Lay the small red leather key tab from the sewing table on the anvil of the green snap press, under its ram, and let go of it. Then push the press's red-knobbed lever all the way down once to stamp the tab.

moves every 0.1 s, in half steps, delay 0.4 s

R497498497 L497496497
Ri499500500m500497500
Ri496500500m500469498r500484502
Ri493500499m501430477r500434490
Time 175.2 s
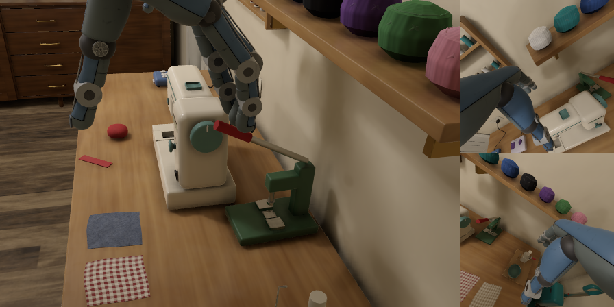C531 R482559372500600500597500524153t526483696i537667699m507668700r478668694e350465385 L474565543500600500403500476154t526517696i537333698m507332700r478331694e339469512

Ri491500499m503413440r502406454
Rm503436432r504418417
Rm503472450r504461425
hold
Rm501498490
Rm500500493r500500497
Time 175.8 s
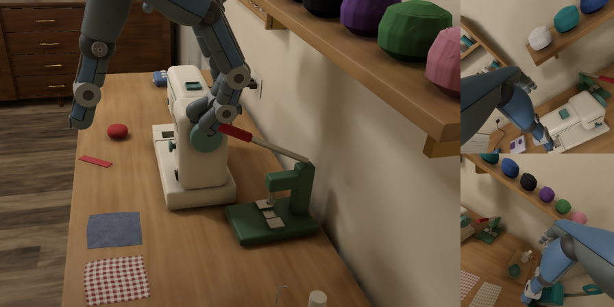C531 R482559372500600500597500524123t526483696i530667698m508598675r478603682e350465385 L474565543500600500403500476154t526517696i537333698m507332700r478331694e339469512

R498498499t500502501i500493502
R492506510502498500500t500510502i500483502e512500489
R486518528502494500500t500511502i500482502e509492475
R475534551502488501500t500511501i500487500e506490472
R469544567502484501500t500511500i500488500e506494480
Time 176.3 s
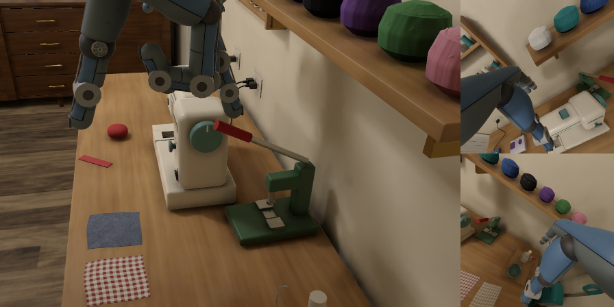C531 R482559372500600500597500524110t526482696i527667697m511569622r482564607e350465385 L474565543500600500403500476154t526517696i537333698m507332700r478331694e339469512

R464554581504482501500t500510500i500488500e509492467
R461558587504480501500t500510500i500488500e515490457
R460556590507480502500t500510500i500488500e521492460 L498496499
R458556590507480502500t500510500i500488500e526498473
R460558590507480502500t500510499i500488495e534502478
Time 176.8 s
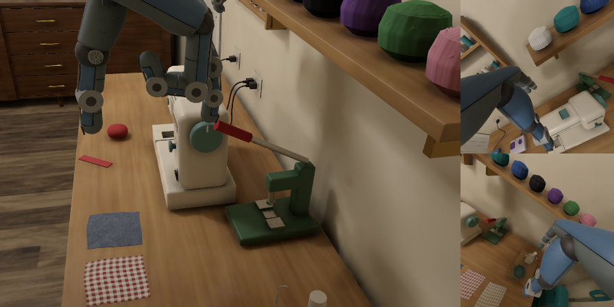C531 R479565380499600501596501530084t527497698i527645700m511570620r482564607e348463381 L474565542500600500403500476154t526517696i537333698m507332700r478331694e339469512

R458558592507480502500t500510499i501488488e540502476
R460558592507480502500t500510500i503488480e546504477
R460558592508480500500t500511499i503490484e552506475
R460556590508480500500t500511493i502491491e558510476
R458558590506482501500t502511487i501497498e564512476
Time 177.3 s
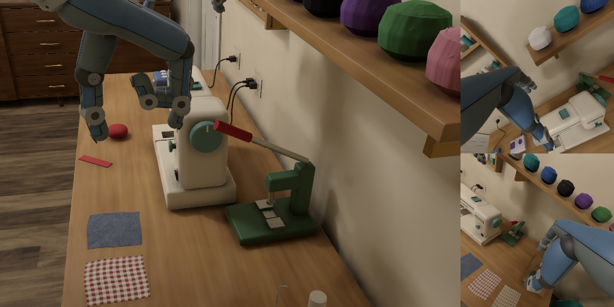C531 R470579401497600503590501544058t527513698i527624699m511570620r482564607e348461375 L474565543500600500403500476154t526517696i537333698m507332700r478331694e339469512

R458556590506482501500t502511481i500497499e571516477
R460556592506482501500t501512484e575520480
R460556592506482501500t500507495i500498499e582526480
R460556592506482501500t500501505i501494499m500500497r500501497e588532483
R461556594506482501500t500496503i500499500m500501500r500501500e591536486
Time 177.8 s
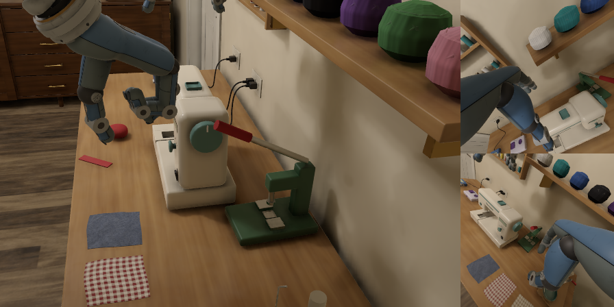C531 R461593423496600505582500557033t528530692i531608679m511570620r482564607e356462371 L474565543500600500403500476154t526517696i537333698m507332700r478331694e339469512

R460556592506484501500t501501496m500500501e594542490
R460556592506484501500t501504494m500500502e596548496
R458558592506484501500
R461556594506484499500
R461556594504484499500t500502499r500499500
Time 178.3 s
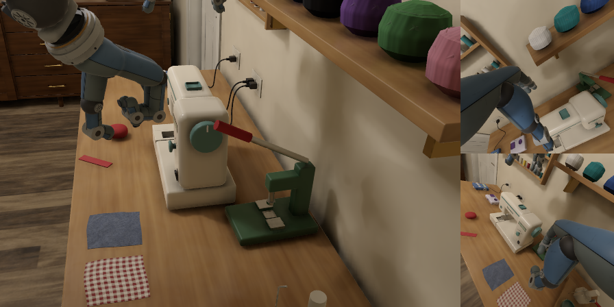C531 R452606445494600507573500568023t529538683i531604678m511570618r482565605e369466369 L474565543500600500403500476154t526517696i537333698m507332700r478331694e339469511

R460556592504486499500
R458558592504486499500
R460560592504486499500
R462560591504486499500
R462560591502488500500
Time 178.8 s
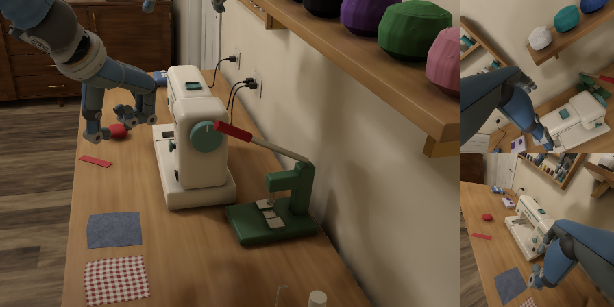C531 R444620467493600507564499577020t530542677i531606678m511570620r482565607e385476373 L474565543500600500403500476154t526517696i537333698m507332700r478331694e339469511

R460560592502488500500e538574571
R459560594501488498500
R458560592501488498500
R460562592501490498500
R462562589501492498500
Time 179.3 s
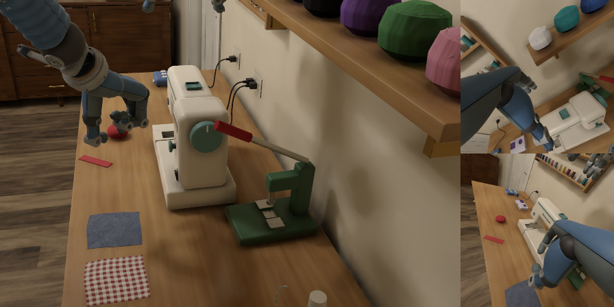C531 R435634488492599506555500584019t530543676i531606678m511570620r482564607e394488387 L474565543500600500403500476154t526517696i537333698m507332700r478331694e339469511

R471548575503494497500
R481528548e531556519
R491512523503498497500e553546487
R492508510502498500500e558542478
R492510510e548542486
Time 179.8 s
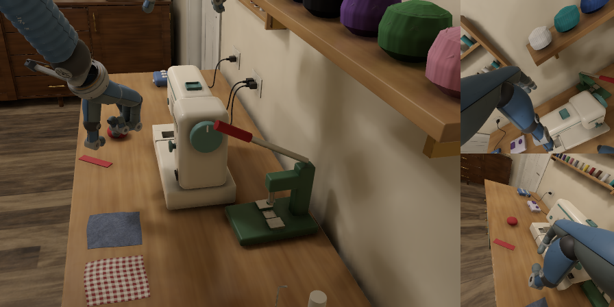C531 R426649509491600503547501588019t530543676i531606678m511570620r482564607e391501409 L474565543500600500403500476154t526517696i537333698m507332700r478331694e339469511

R491512513e533538498
R489510513502498500500
R489510513
R491508513e528536497
R490510511
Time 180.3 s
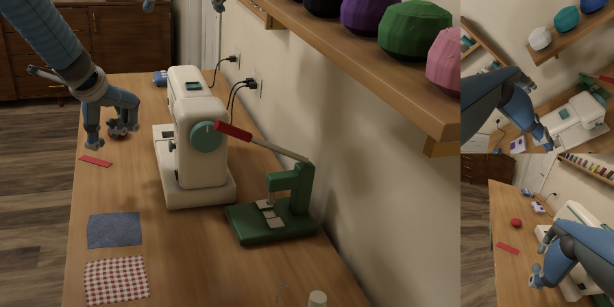C531 R423654517492600503545501589019t530543676i531606678m511570620r482564607e396509410 L474565542500600500403500476154t526517696i537333698m507332700r478331694e339469511

R490508511502498500500
R489510515e532544496
R480528536500496498500e551582498
R472546562500496498500e561622506
R463558577498494499500e558652517
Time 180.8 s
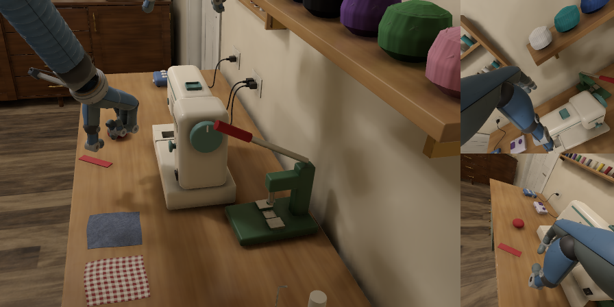C531 R422657521492600503544501590019t530543676i531606678m511570620r482564607e400514410 L474565543500600500403500476154t526517696i537333698m507332700r478331694e339469511

R465558578e537650526
R470546565502496500500e521628526
R479534548504498499500e511602520
R488518528e505564511
Re503538505
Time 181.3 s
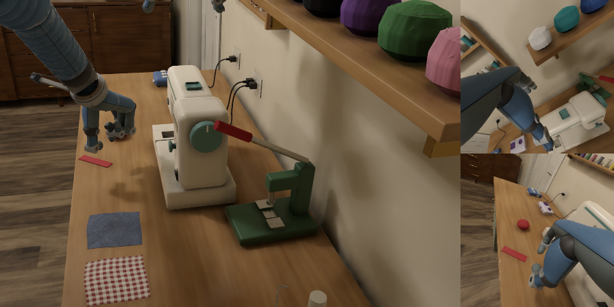C531 R417665531492600500541503591019t530543676i531606678m511570620r482564607e409532412 L474565543500600500403500476154t526517696i537333698m507332700r478331694e339468511

hold
hold
hold
hold
hold
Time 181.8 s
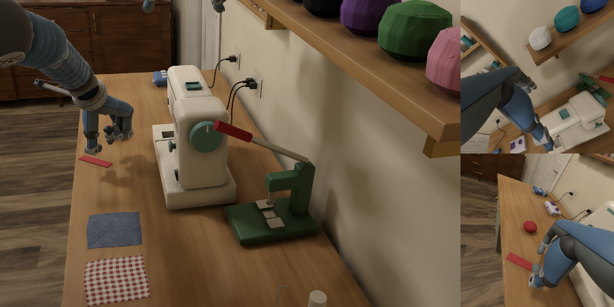C531 R413673541492600499539504592019t530543676i531606678m511570620r482564607e411550415 L474565543500600500403500476154t526517696i537333698m507332700r478331694e339468511

R495494497
R495492495
hold
hold
hold
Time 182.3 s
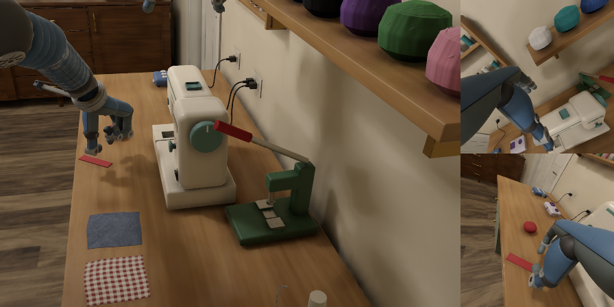C531 R413673542492600501539502592019t530543676i531606678m511570620r482564607e411550415 L474565543500600500403500476154t526517696i537333698m507332700r478331694e339469511

R497518497e508542498
R497538497e514570497
R497558495e518596496
R499560494e515596492 Le516510508
R497554495e512592491 Le518510506
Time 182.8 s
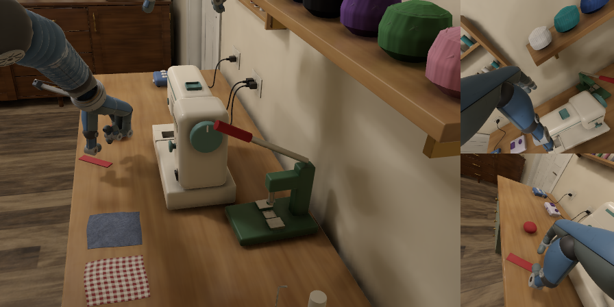C531 R413672541492600501539502592019t530543676i531606678m511570620r482564607e411549415 L474565543500600500403500476154t526517696i537333698m507332700r478331694e339469511

R499546494e508586492
R495532497e504570493
R497522497e501554496
R497514495e500540498
Ri500503502
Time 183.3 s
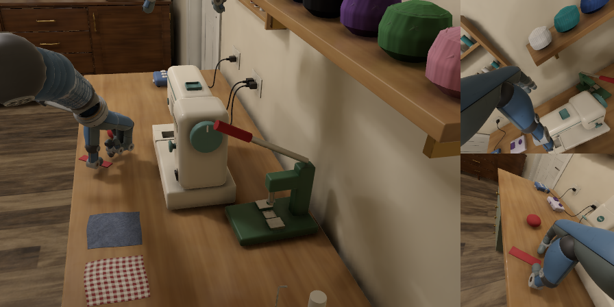C531 R413685541492600500539503592019t530543676i531606678m511570620r482564607e415564413 L474565543500600500403500476154t526517696i537333698m507332700r478331694e339468511

R497512495i499503503
hold
Rt499500501i498504504
Rt500504501i500500503
R497508495t500505501i500498503
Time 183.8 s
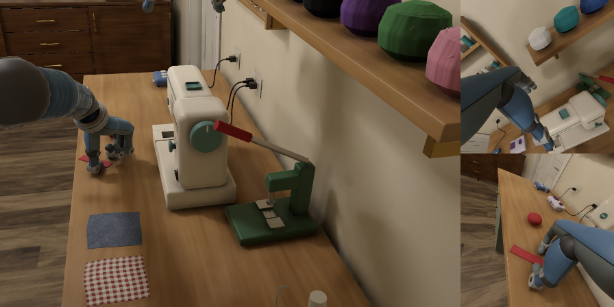C531 R413688541492600502540502592018t530543675i532605676m511570620r482564607e416573411 L474565543500600500403500476154t526517696i537333698m507332700r478331694e340468510

R497506495i500497502
Rt500504500i500497501
R494508491i500497501
Ri500497501
R494510491t500502500i500497501
R496508493t500503500i500497501
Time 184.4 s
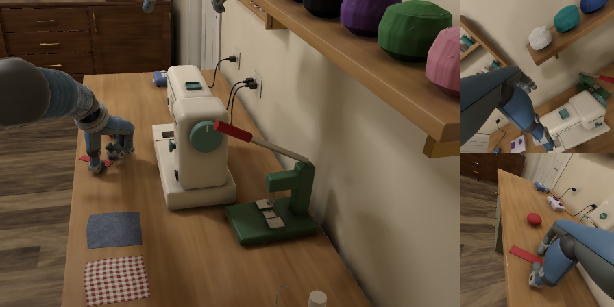C531 R413687542492600502540501592013t530547676i532602677m511570620r482564607e416573411 L474565543500600500403500476154t526517696i537333698m507332700r478331694e340468511

hold
R496506493t500503501i500497502
R496504493t500503499i500497500m500500498r500501498
Rt501508496i501492497m500499495r500500495
R496504493t501513494i502488494m500499495
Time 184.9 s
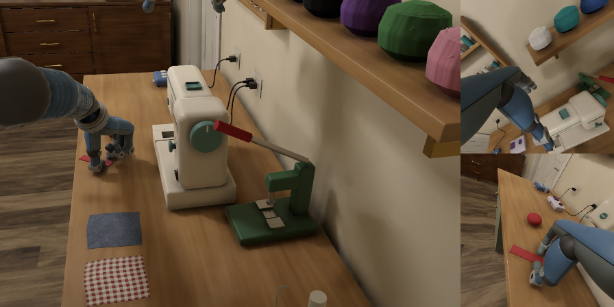C531 R413688542492600502540502592007t530551676i532598677m511570620r482564607e416573410 L474565543500600500403500476154t526517696i537333698m507332700r478331694e340468510

R496496493m500499495r500500495
R496488493t501515495i502487495m500500495r500500495
R497476495m500500495
R497462497m500500495r500501496
R496450499t502514494m500500495r500501496
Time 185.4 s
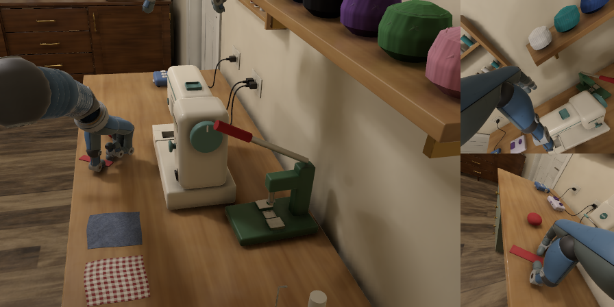C531 R413687542492600501540502592006t530551676i532598677m511569616r482564603e416573410 L474565543500600500403500476154t526517696i537333698m507332700r478331694e340468510

R497442497
R497440497m500500495r500501496
R499442496
R497462497m500501497r500502497
Rm500502498r500502498
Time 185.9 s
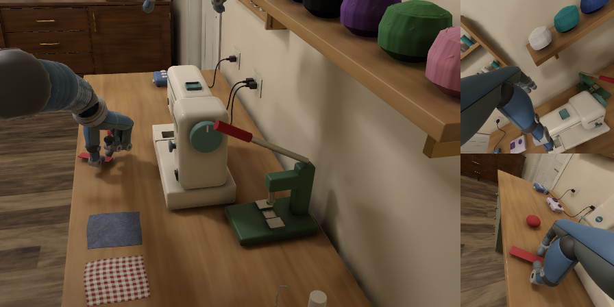C531 R413682541492600501540502592006t529552676i532598678m511569608r482565596e417569410 L474565543500600500403500476154t526517696i537333698m507332700r478331694e339468510

hold
hold
R498496499
R499494494
R507490476501506498500
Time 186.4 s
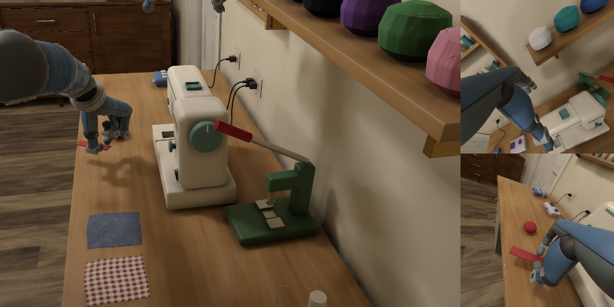C531 R413672541493600501540502592006t529552676i532598678m511570603r482568591e418562409 L474565543500600500403500476154t526517696i537333698m507332700r478331694e339468510

R517488451503514497500
R528484421505522497500e537482440
R538482400505526497500e545486421
R543482389507530496500e548492408
R548482382505530497500e544492407
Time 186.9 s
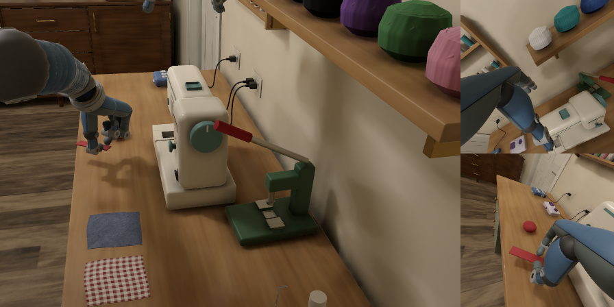C531 R414672539493600501541502591007t529552676i532598678m511571602r482568591e418561408 L474565543500600500403500476154t526517696i537333698m507332700r478331694e339468510

R548486382503530497500e538494409
R552488381503530497500e533498408
R555492384503530497500e528500411
R559494385501530498500e524502412
R564496388501528498500e520504413
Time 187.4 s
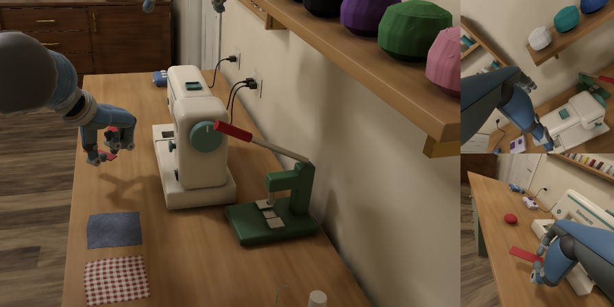C531 R423668517499599511561492579007t529552676i532598678m511571602r482568591e429557388 L474565543500600500403500476154t526517696i537333698m507332700r478331694e339468511

R569496391501528498500e515504418
R575498394503528497500e512504419
R579500399503528497500e509508424
R586502405503526497500e506510429
R593500414501526498500e503512436
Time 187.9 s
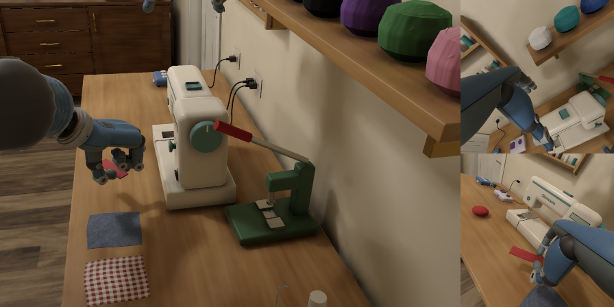C531 R437665492505599516577486562007t529552676i532598678m511571602r482568591e436557365 L474565543500600500403500476154t526517696i537333698m507332700r478331694e339468511

R598504421501524498500
R602506428503524497500
R608504437503522495500
R612504444503520495500e499518469
R615506456503518495500e501522477 Le518508508
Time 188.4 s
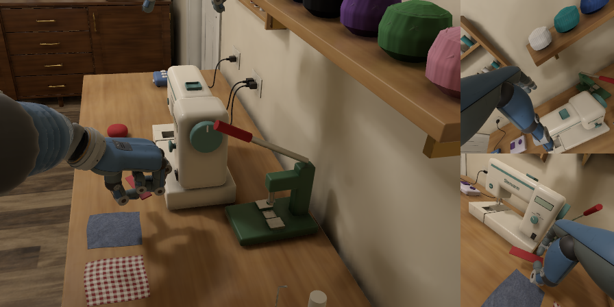C531 R457666471511598519588482544007t529552676i532598678m511571602r482568591e438559346 L474565543500600500403500476154t526517696i537333698m507332700r478331694e339468511

R616508462505516495500e501528485
R621506471505514495500e502524500 Le520504507
R620508477505514495500t503514494m500501499r500501499e503526512
R616508487503512497500e502526524 Le519518504
R609506492503510495500e503526530
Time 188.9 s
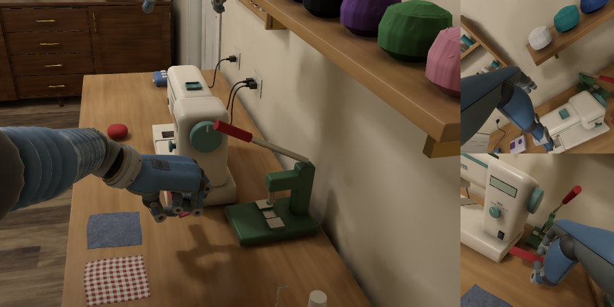C531 R482668458516597520593479529007t529552676i532598678m511571602r482568591e437561335 L474565543500600500403500476154t526517696i537333698m507332700r478331694e339469511

R592502497e502524533
R570502500e503520530
R539496501503502495500e501520522
hold
hold
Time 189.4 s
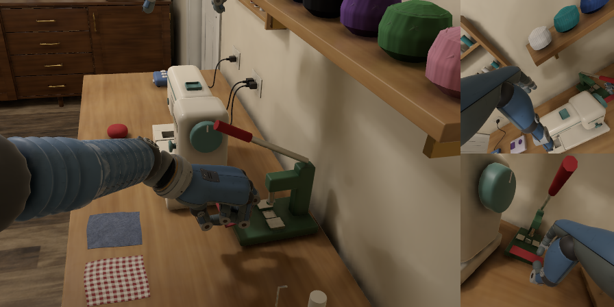C531 R510671454518596520595478520007t530552676i532598678m511572601r482569590e438564337 L474565543500600500403500476154t526517696i537333698m507332700r478331694e339468511

hold
hold
R498498500
hold
R498498500
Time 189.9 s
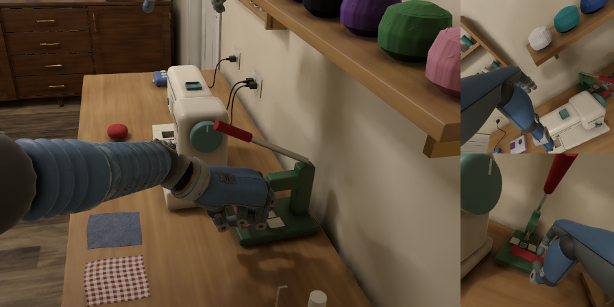C531 R517671455520596521595476519007t530552676i532598678m511572601r482569590e438566339 L474565543500600500403500476154t526517696i537333698m507332700r478331694e339468511

R498498500
hold
hold
hold
R517502510500498500500
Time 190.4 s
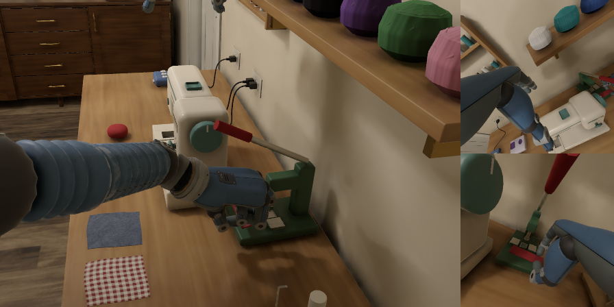C531 R517671455520596521595476519007t530552676i532598678m511572601r482569590e438566339 L474565543500600500403500476154t526517696i537333698m507332700r478331694e339469511

R537508524500496500500
R556514536
R559512539500496498500
R557506534e495534567
R554500526
R543500518501500498500
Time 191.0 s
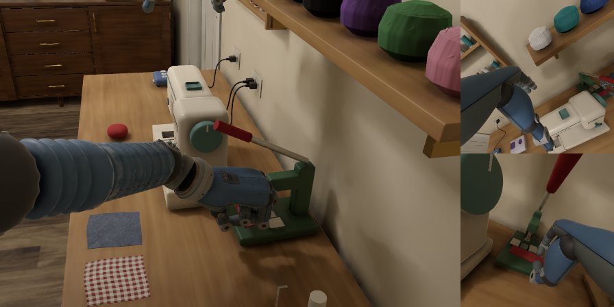C531 R520672457520596521595476520007t530552676i532598678m511572601r482569590e438567342 L474565543500600500403500476154t526517696i537333698m507332700r478331694e339468511

R534504514
R521510509
R512510505
R502506501
hold
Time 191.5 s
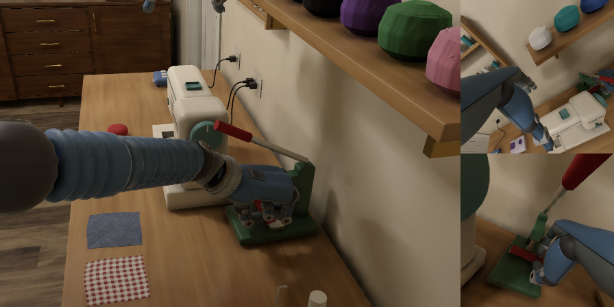C531 R533675465518596520595477523007t530552676i532598678m511572601r482569590e437571356 L474565543500600500403500476154t526517696i537333698m507332700r478331694e339468511

hold
hold
R497498495t501507497i501493497
Rt501500500i500499500
R497500495t500498500i500502500
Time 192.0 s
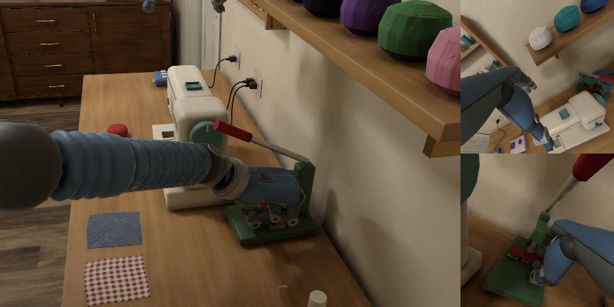C531 R536677467519596521595477523007t530552676i532598678m511572601r482569590e437574360 L474565543500600500403500476154t526517696i537333698m507332700r478331694e339468511

R497500495t500497500i500503500
R499498494t499495500i499505500
R498498492t500491501i499508500m500499505r500498504
Rt499490501i499507500m500499509r500498508
R498496492t499491500m500499509r500498508
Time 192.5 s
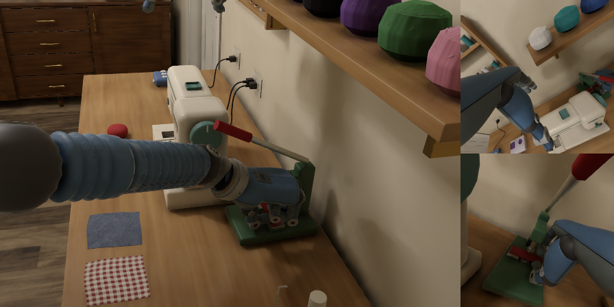C531 R536677466519596521594476522008t531551676i532598678m511572601r482569590e437574359 L474565543500600500403500476154t526517696i537333698m507332700r478331694e339468511

R496490493t499493500m500500510r500499509
R497478488t500500499i500501500m500500509r500498508
R495462481500500498500t500502500m500499508r500498507
R493452473499502496500t500503500
R490440459499506494500t500502500r500499502e504474466
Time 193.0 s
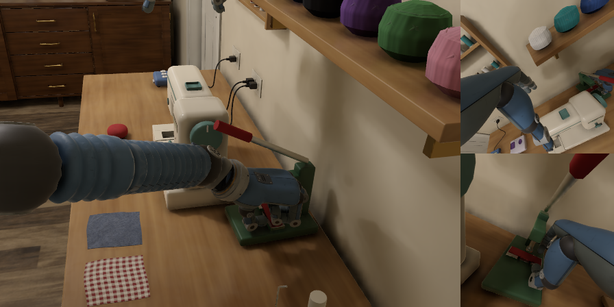C531 R537677465519596521595476522022t530541677i531607678m511571609r482567597e437574359 L474565543500600500403500476154t526517696i537333698m507332700r478331694e339468511

R484434450496508493500m500500501r500500501e502468456
R481418445495512489500e502458458
R477406448493514487500e501450469
R478396458492516483500
R478390468490518484500
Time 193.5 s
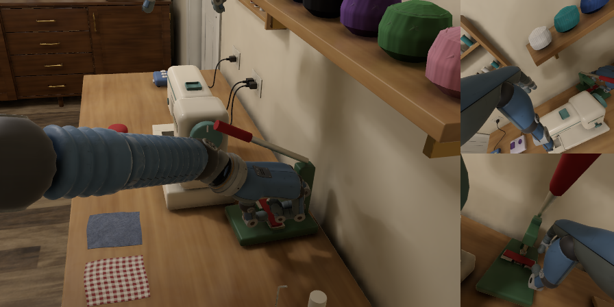C531 R536670461522595520594473521022t529541676i531608678m511570619r482565606e438568352 L474565543500600500403500476154t526517696i537333698m507332700r478331694e339468511

R480390478490518482500
R483392481490518484500e493446522
R486404485490516484500e493460524
R488414484491516488500e493466524
R489432488491512490500e495476524
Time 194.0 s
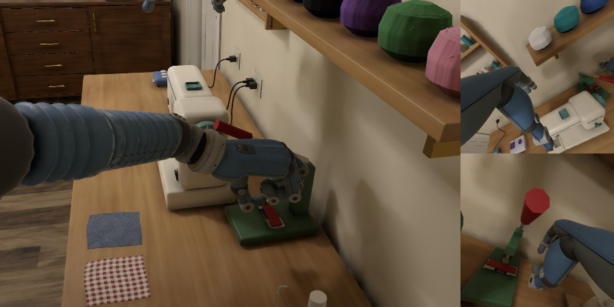C531 R533648451537592514592461511021t529542676i531608678m511570620r482565606e437555342 L474565543500600500403500476154t526517696i537333698m507332700r478331694e339468512

R491444490494510491500e495478524
R495466495e499494521
R497484497e500500516
Re501506512
hold
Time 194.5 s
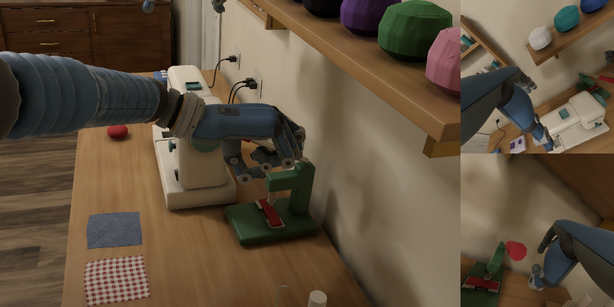C531 R530627447549587504587450502021t529542676i531608678m511570620r482565606e436544344 L474565543500600500403500476154t526517696i537333698m507332700r478331694e339469512

hold
hold
hold
R497496495
R499494494
